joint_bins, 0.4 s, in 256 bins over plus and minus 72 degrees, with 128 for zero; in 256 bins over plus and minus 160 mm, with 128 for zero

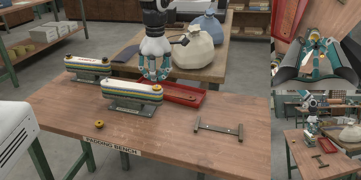R joints 33 39 95 0 46 -171, 541 -309 964, 0 0 -100, -75 67 1, 18, tips 0 -16 145, 17 -5 146, 11 14 146, -10 14 146, -16 -6 146. Torso joints 753. Base. Camera -136 -369 1333, 83 17 -53, 16 -99 -6

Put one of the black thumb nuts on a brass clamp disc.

128 132 126 128 126 128 6 128 128 128 128 128 128 128 128 128 128 128 128 128 128 128 128 128 128 128
